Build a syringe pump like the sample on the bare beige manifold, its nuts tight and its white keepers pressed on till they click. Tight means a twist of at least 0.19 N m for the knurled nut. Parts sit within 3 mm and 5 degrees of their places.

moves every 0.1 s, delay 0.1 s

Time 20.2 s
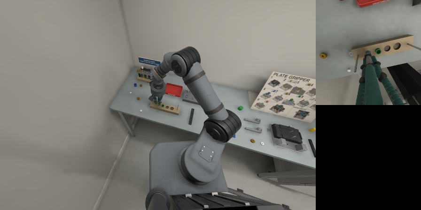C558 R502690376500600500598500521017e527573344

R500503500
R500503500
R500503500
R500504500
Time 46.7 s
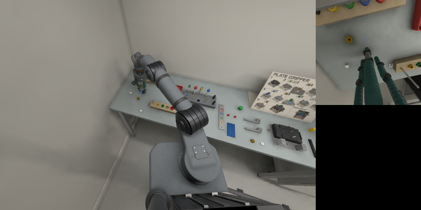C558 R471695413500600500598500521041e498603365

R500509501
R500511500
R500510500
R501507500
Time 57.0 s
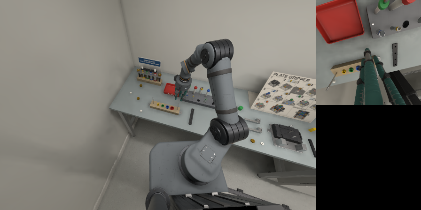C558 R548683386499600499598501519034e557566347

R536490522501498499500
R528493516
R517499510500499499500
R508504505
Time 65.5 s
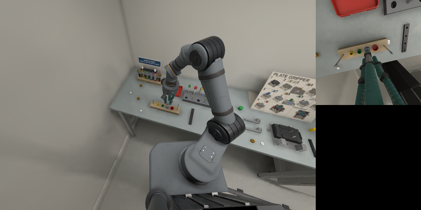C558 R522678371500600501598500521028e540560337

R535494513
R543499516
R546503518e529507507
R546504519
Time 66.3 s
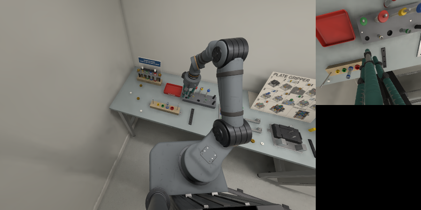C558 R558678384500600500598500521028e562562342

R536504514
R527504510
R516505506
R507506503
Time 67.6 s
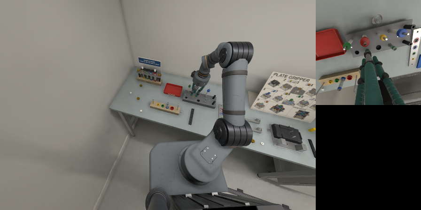C558 R573682390500600500598500521028e572568347

R499519499
R500517500
R501511500
R500504500
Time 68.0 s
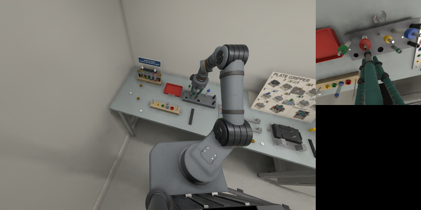C558 R573690390500600500598500521028e572572350

hold
hold
hold
R501500500500500500478
hold
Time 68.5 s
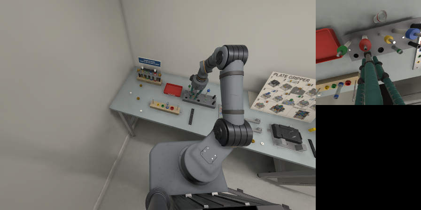C558 R573690389500600500598500521028e572572350

R500500500
hold
hold
hold
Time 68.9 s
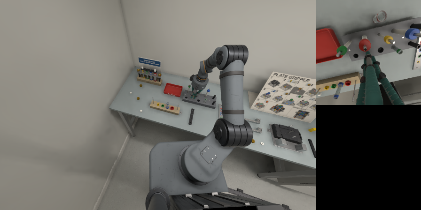C558 R573690389500600500598500521011e572572350

hold
hold
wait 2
R500491500
R500482500
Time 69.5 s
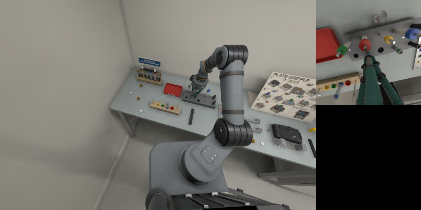C558 R573690389500600500598500521011e572572350

R500479499
R497481499
R488488498
R477494496499500500500
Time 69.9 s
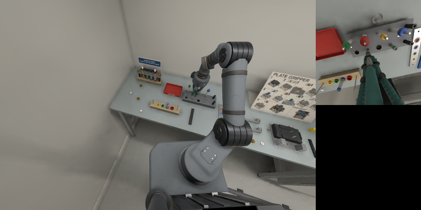C558 R573682389500600501598500521010e572567346

R465497493
R455498491e474496496
R450498490e472498494
R449498489e470497496
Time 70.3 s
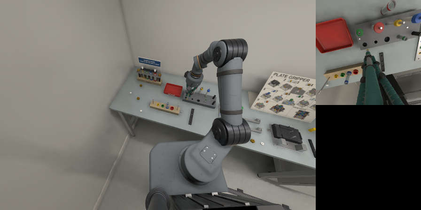C558 R558680387500600500598500521010e563565345

R449498489e470496496
R448498489
R448497489
R449497489
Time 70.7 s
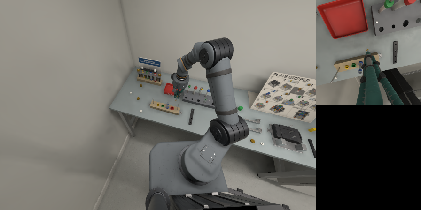C558 R536679382501600500598499521010e549563343

R449498490
R450498490
R456499491
R466500493
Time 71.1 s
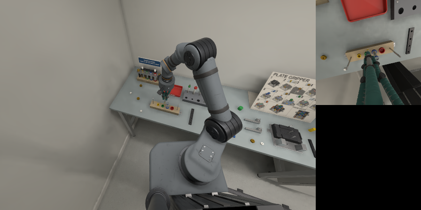C558 R511678378501600500598499521010e532564341

R479502496
R490503499
R497503500
R500502500
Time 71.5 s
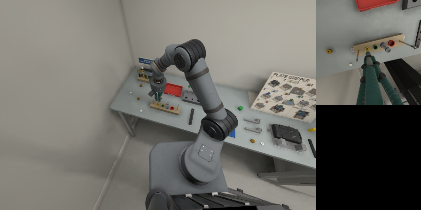C558 R502679376500600500598500521010e528565342

hold
R500501499
R500501500
hold
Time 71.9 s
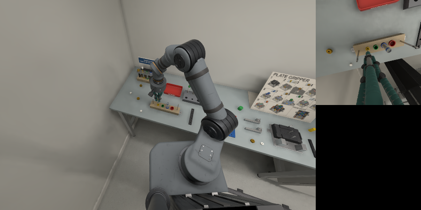C558 R502680376500600500598500521010e528565342

hold
hold
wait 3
R500502500
R501504500499500501500
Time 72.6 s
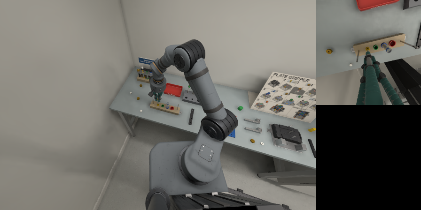C558 R503680376500600500598500521010e528565342

R501504500
R500503500
R500503500
R500504500
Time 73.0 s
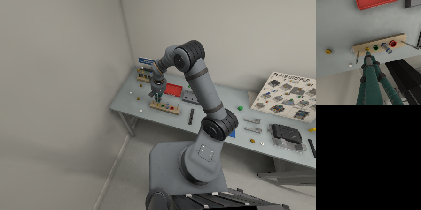C558 R503681376499600499598501521010e528566343

R500504500
R500504500
hold
hold
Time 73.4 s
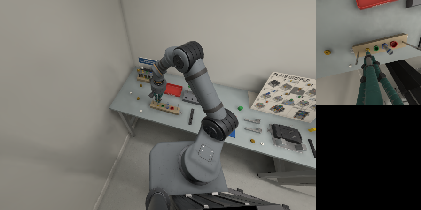C558 R503683376499600499598501521010e528567343

hold
hold
R500505500
R500510500
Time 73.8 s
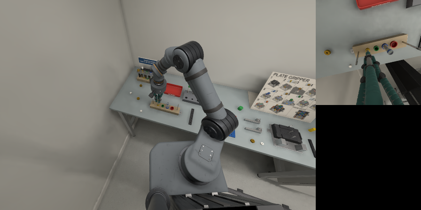C558 R503684376499600499598501521010e527568344

R500508500
R500504500500500500514
R500502500500500500508
hold
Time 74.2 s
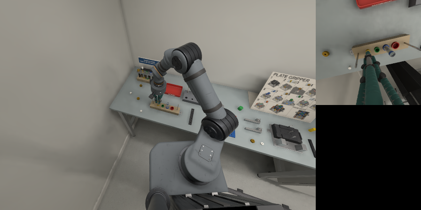C558 R503686376499600499598501521018e527569344

hold
hold
hold
R500491500
R500484500
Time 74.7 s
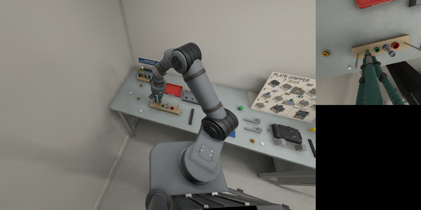C558 R503685376499600499598501521019e527568344

R502483499
R506485500500500500512
R518489502
R530493503
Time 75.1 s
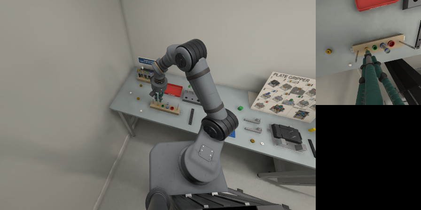C558 R506678376499600499598501521022e531564342

R542496503
R548499503
R551500504
R551500504500500499500e533500497
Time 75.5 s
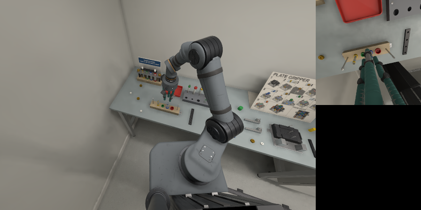C558 R523678377499600499598501521031e540561341

R551500504
R551500503
R552500504
R551500504
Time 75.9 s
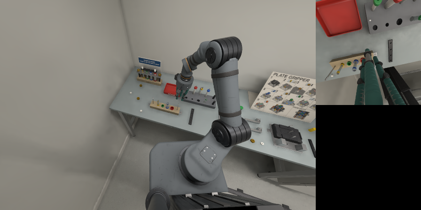C558 R549677379499600499598501521031e559561340

R551500504
R551500504
R551500504
R551500504501500499500
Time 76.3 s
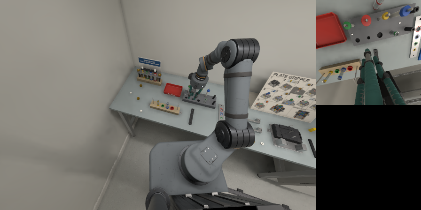C558 R572677380499600499598501521031e572561339

R551501504
R548501504
R540504504
R530507502
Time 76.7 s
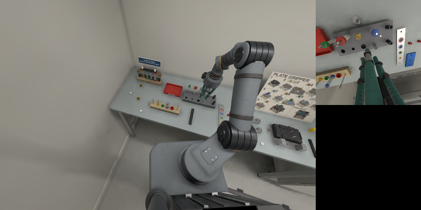C558 R590678382499600500598501521031e582563339

R517509501
R507509501
R501506501
hold
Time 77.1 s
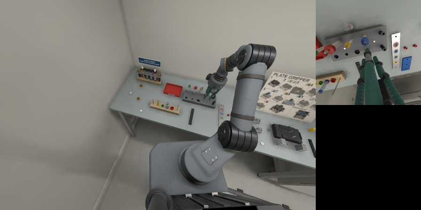C558 R597682382500600500598500521031e587567340

hold
R500500500
hold
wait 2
R500508499
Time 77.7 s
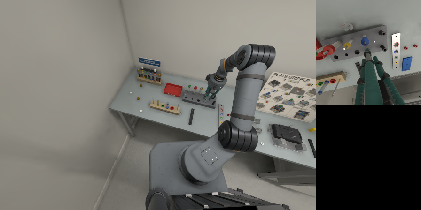C558 R597682382500600500598500521031e587567340

R500516499
R500519500
R500517500
R500510500
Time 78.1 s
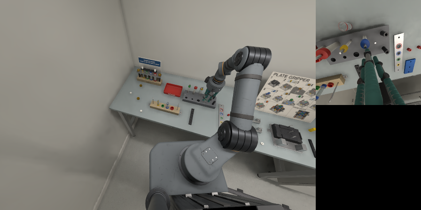C558 R597689382500600500598500521031e588571343

R500504500
hold
hold
R500500500500500500477
hold
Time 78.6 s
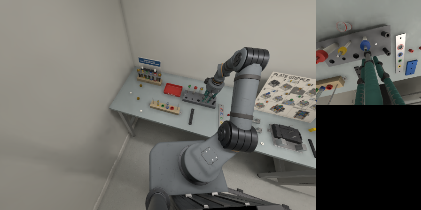C558 R597690382500600500598500521031e588572344

hold
hold
hold
hold
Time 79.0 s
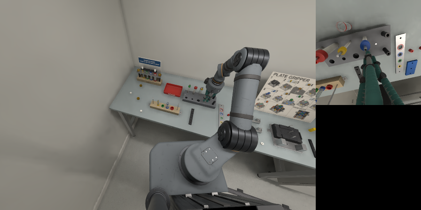C558 R597690382500600500598500521014e588572344

hold
hold
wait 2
R500490500
R500480499
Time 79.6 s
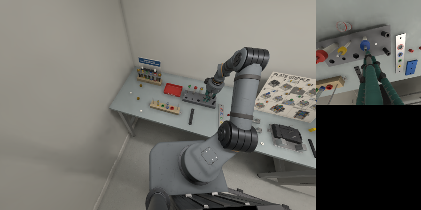C558 R597690382500600500598500521013e588571343

R499478499
R496481499
R486484499
R475486497e485489493
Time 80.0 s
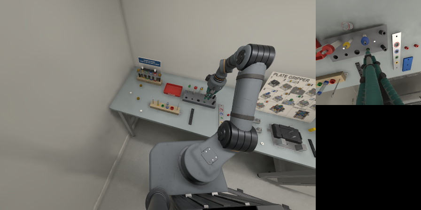C558 R596681381500600500598500521013e585565340

R462484496e478487491
R454481494e474485491
R450480494e472485491
R448481494
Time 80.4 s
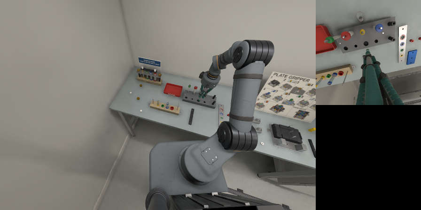C558 R578673380501600501598499521013e574559335

R448481495
R449480495
R449481494
R448482494
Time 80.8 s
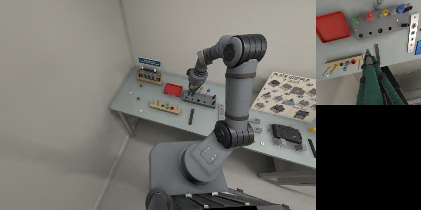C558 R558666378501600500598499521013e565554332

R447485494
R446489494
R446497494
R447506494
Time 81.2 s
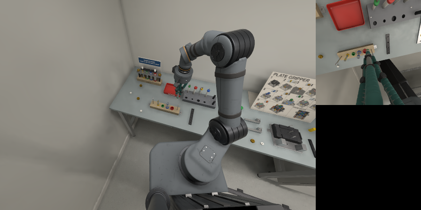C558 R535659376501600500598499521013e552551330

R454519495
R464531497
R478537498
R489537499
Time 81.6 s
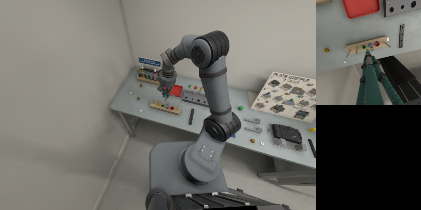C558 R514669373501600500598499521013e536557337

R496527500e495516507
R500516500500500501500
R501507500
R501503500
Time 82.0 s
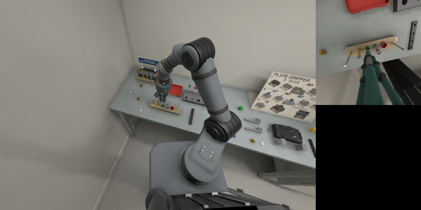C558 R511678373500600500598500521013e534562339

R501502500
hold
hold
hold
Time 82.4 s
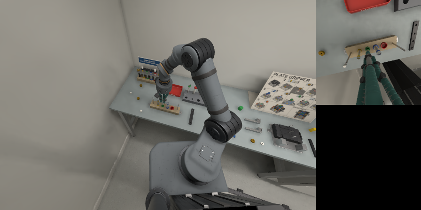C558 R512679373500600500598500521013e534562340

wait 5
R500502500
R500504500
R499505500
R499504500
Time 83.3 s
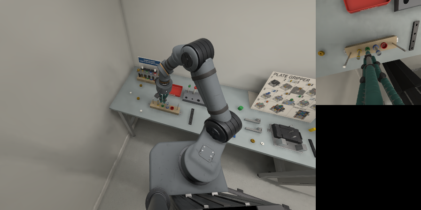C558 R512680373500600500598500521013e534563340

R500503500
R500503500
R500504500
R500504500
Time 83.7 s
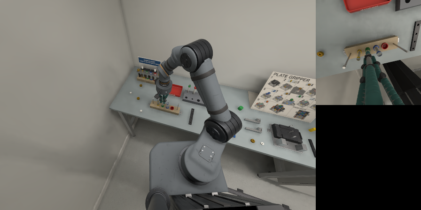C558 R511682373500600500598500521013e533564341

hold
hold
hold
R500505500
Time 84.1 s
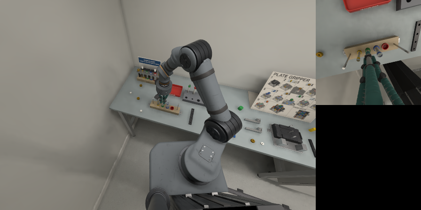C558 R511683373500600500598500521013e533565341

R500509500
R500508501
R500505500500500500514
R500502500500500500508
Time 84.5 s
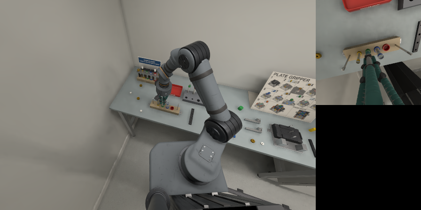C558 R512686373500600499598500521014e532566342

hold
hold
hold
hold
R500491500
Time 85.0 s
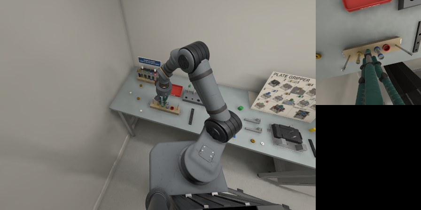C558 R511686373500600499598500521021e532567342

R500483500
R501480499
R502480500500500500500
R507474504
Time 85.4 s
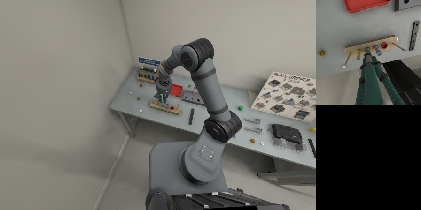C558 R512679373500600500598500521021e534563340

R515468508500500500516
R527467513
R537471517
R544478521
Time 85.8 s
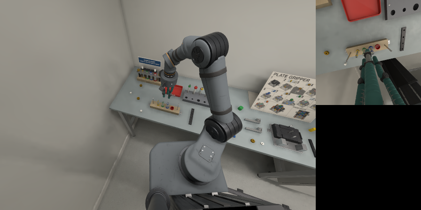C558 R523664379499600500598500521035e544555336

R546484523
R547489523
R546492522
R540495519
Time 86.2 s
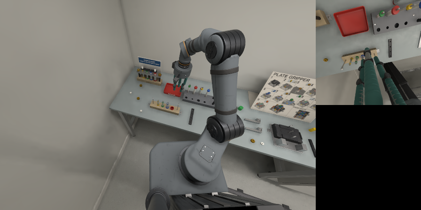C558 R543658388499600500598501521037e555555338

R533498516
R524499512
R520499510
R527500513
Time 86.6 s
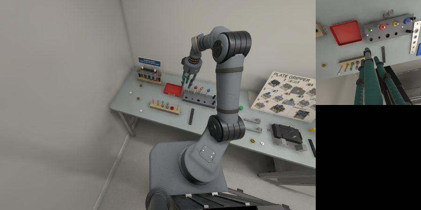C558 R554658393499600499598501521037e560556341

R536501517
R543504521
R547508523
R547513523
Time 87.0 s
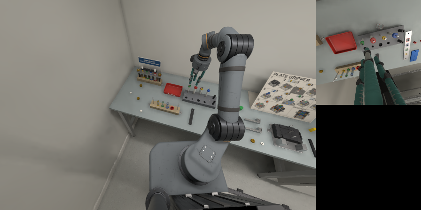C558 R571659400499600499598501521037e567561346

R544518522
R539527519
R533535516
R521537511
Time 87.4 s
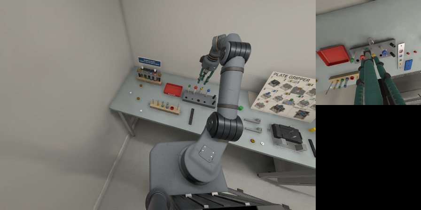C558 R589668409499600499598501521037e577572355

R510534507e508523506
R503525503502500499500
R501515501
R500507501
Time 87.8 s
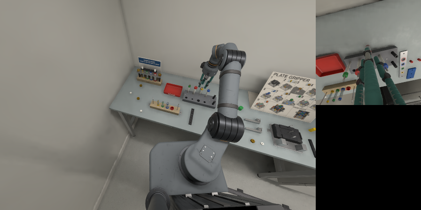C558 R594682411500600500598500521037e581584359

hold
R499501500
hold
hold
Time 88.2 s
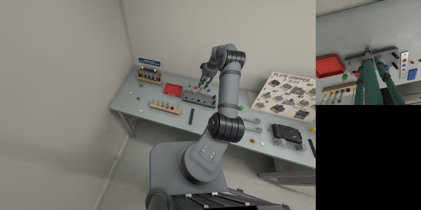C558 R594683411500600500598500521037e581584359

hold
hold
R501507498
R501515497
R501519498
